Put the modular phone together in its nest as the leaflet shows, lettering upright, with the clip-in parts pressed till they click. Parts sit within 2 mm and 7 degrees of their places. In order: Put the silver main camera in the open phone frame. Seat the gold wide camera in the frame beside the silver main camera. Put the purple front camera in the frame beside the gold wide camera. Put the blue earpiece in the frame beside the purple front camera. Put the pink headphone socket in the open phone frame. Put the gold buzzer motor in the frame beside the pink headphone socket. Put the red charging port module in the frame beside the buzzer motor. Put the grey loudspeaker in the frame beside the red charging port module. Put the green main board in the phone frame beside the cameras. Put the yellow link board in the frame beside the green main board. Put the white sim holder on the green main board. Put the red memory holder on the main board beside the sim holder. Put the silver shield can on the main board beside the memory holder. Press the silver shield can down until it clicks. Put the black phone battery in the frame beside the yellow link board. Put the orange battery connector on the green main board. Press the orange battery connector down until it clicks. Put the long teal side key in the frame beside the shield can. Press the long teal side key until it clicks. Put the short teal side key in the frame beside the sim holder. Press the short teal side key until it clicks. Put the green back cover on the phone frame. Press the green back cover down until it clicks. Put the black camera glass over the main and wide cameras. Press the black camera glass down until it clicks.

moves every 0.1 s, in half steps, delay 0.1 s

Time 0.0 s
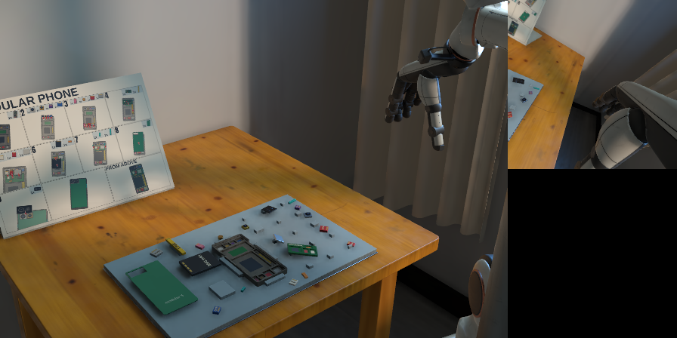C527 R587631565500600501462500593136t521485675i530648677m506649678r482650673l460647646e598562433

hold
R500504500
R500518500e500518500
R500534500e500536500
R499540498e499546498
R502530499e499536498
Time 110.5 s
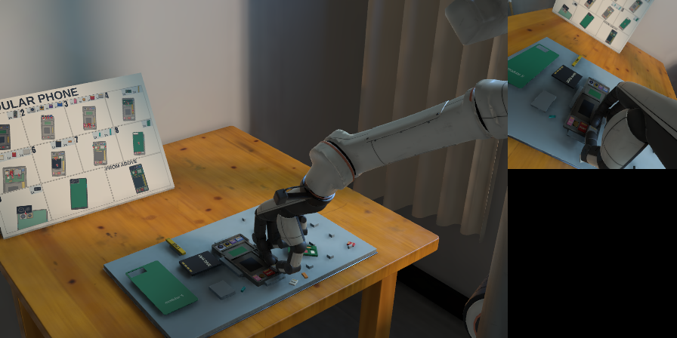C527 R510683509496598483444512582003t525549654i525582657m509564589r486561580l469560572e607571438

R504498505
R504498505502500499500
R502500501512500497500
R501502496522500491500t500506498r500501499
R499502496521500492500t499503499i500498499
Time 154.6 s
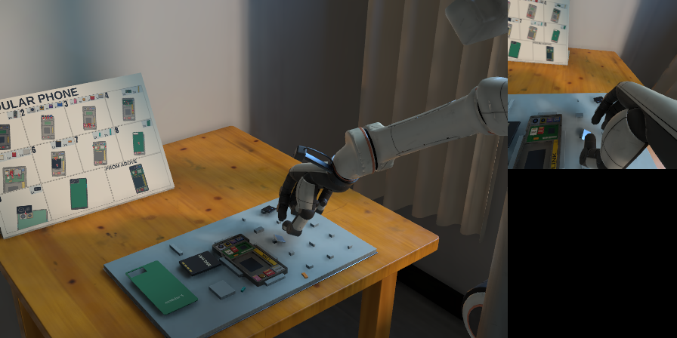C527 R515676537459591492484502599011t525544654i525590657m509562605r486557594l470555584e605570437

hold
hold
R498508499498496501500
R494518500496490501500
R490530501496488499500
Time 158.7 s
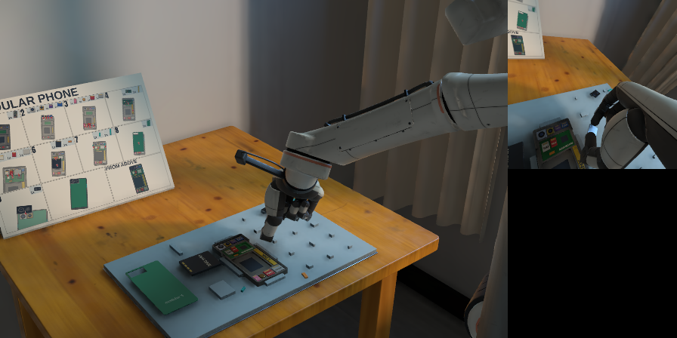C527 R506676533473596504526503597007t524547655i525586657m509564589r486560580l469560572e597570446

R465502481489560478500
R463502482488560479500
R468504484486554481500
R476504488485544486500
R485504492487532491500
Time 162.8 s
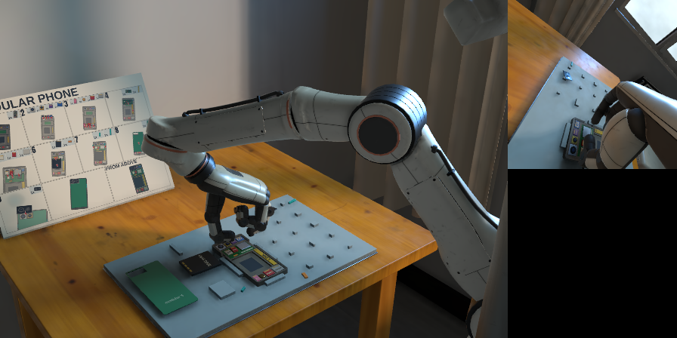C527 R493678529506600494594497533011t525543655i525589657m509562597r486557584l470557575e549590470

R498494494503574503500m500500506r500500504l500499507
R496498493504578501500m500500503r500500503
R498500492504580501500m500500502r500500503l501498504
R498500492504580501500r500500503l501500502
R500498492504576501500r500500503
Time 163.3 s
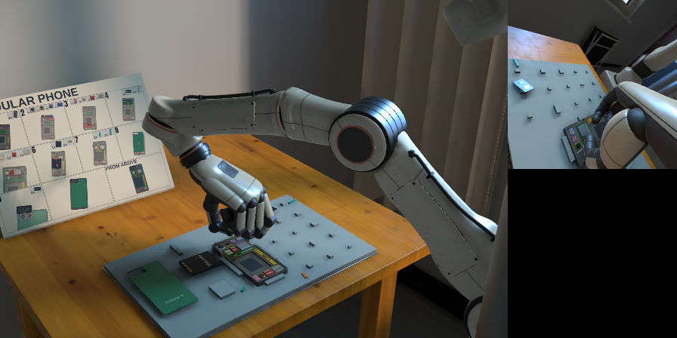C527 R491677528500600497593499463010t525544654i525589656m509561604r486557591l470555583e544598480

R500498492502570501500l500500501
R498498494502558501500
R499498496501540502500
R501498498501522502500
R504496499499510502500
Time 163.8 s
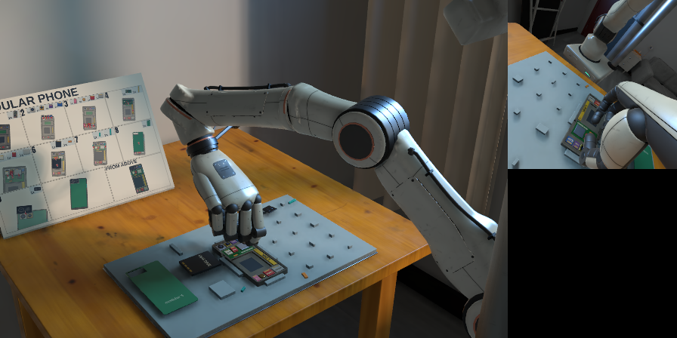C527 R490677526500600501561501421010t525544654i525589656m509561605r486557593l470555585e546599486

hold
R502498499500500500500
hold
hold
hold
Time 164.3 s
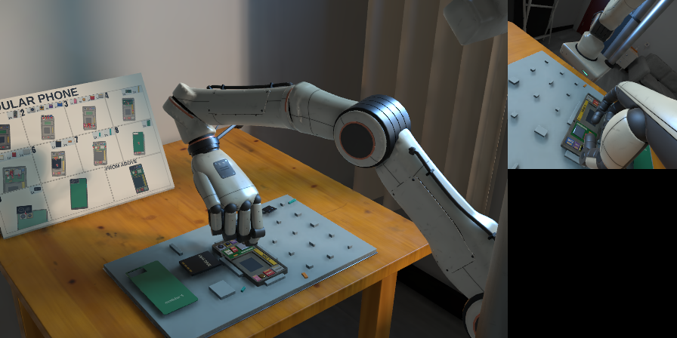C527 R491677526500600500559500419010t525544654i525589656m509561605r486557593l470555585e547599486

hold
R504496499
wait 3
R512504497498500499500
R522510496495500497500
R526518495493500496500
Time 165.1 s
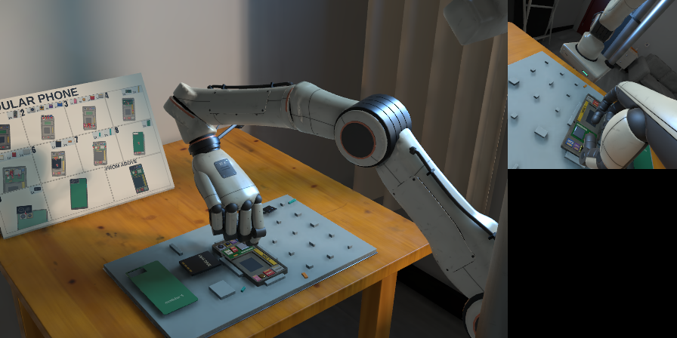C527 R492677526500600500559500419010t525544654i525589656m509561605r486557593l470555585e547599486

R524522495493500496500
R515522496
R508516498
R504510499
R502506499
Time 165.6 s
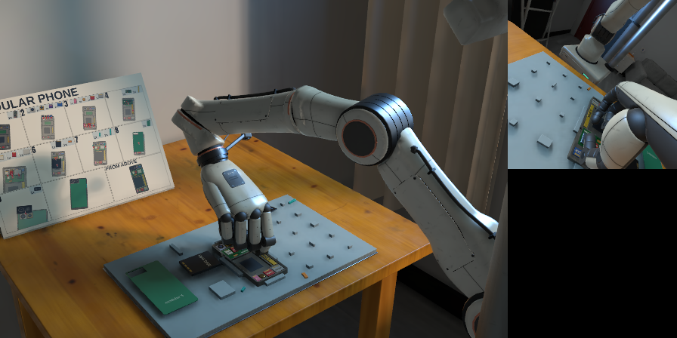C527 R496683525503600495559495420010t525544654i525589656m509561605r486557593l470555585e548599487

R502510499
R502514499
R501518498t499499502
R501522498
R503524497t499498504
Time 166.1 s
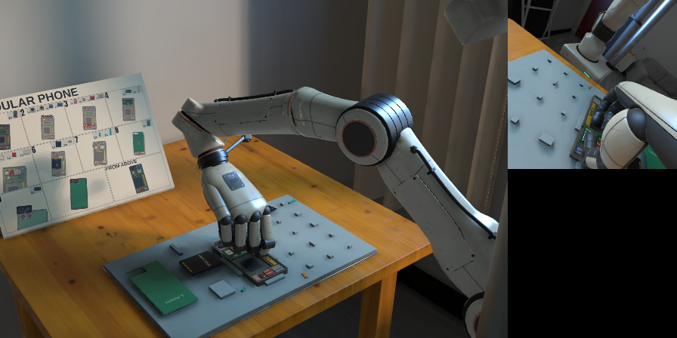C527 R496684525502600496559496419009t525546652i525589656m509561605r486557593l470555585e548599487

R503526497t499497505
Ri500500502
R503526497t498496506i499500502
hold
Rt498495507
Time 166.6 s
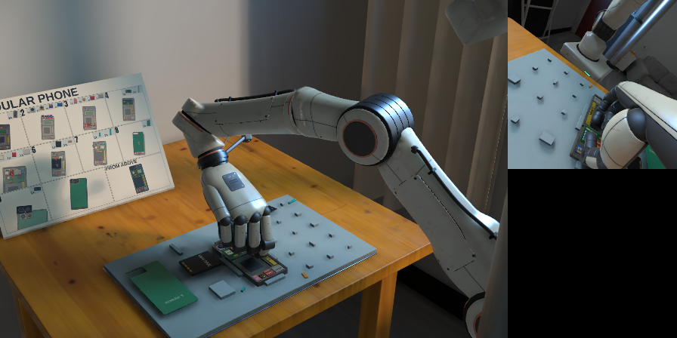C527 R496684526502600497559497419008t525546652i525589655m509561605r486557593l470555585e548599487

Ri499500502
Rt498494507
R503522497t498493507
R503514497t498492508i499500502
R503502497
R503490497t499491507
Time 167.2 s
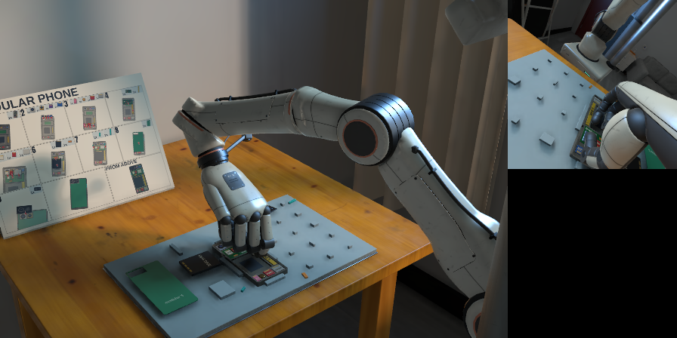C527 R496684526502600497559497419007t524547654i525589657m509561605r486557593l470555585e548599487

R501478498498492499500t498484506i499506499
R497470497498484499500t498478503i499511498
R494466493500468500500t499487500i499512501
R491470490502450499500t500499496m500500501
R485476490502434499500
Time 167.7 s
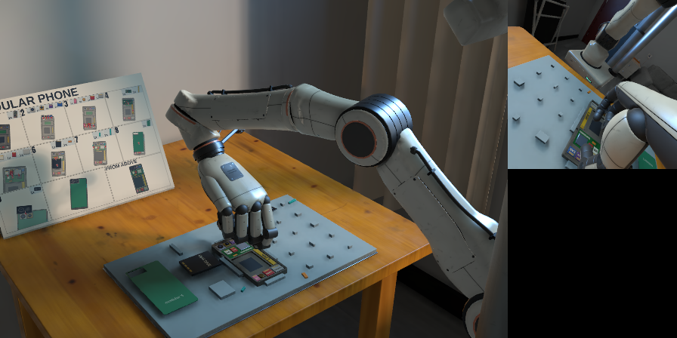C527 R495677525502600496573496431035t522525661i523601658m509562605r486557593l470555585e546598483

R482488489502426499500t500505497
R482494489502420499500t500502499
R482496489502416499500
R482496489502416499500
R482498489502418501500
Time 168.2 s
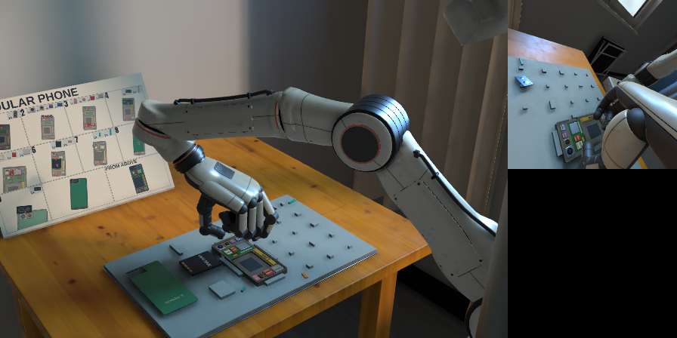C527 R490674523503600499599497489030t522530657i523603659m509561606r486557593l470555585e544595474

R482498489501420502500
R482496489501418502500
R482496489501418504500
R482496489501418504500
R482496489501418504500
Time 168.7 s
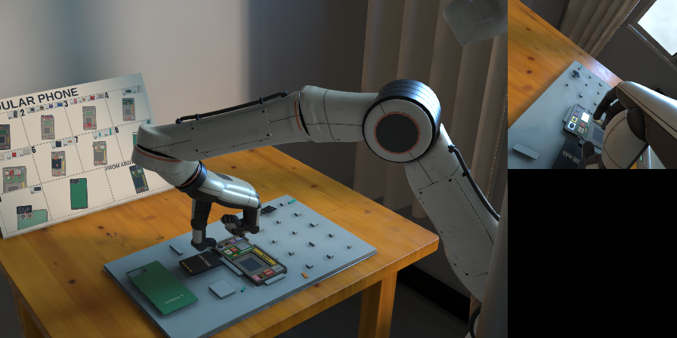C527 R485674520502600501579497561030t522530657i523603659m509561606r486557593l470555585e554584461

R482496489501418504500
R482496489501418502500
R482496489499418502500
R483496490499418504500
R483496490499418504500
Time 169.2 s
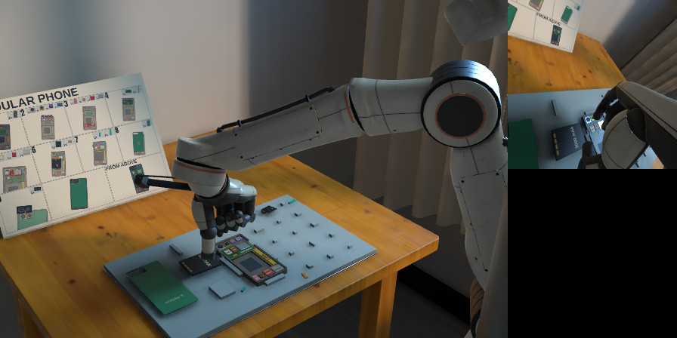C527 R479674518502600501513499599031t522530657i523603659m509561606r486557593l470555585e571575454

R485496490499424502500
R487496491499434502500
R491496496499450504500
R493496498499468504500
R498496499499484504500
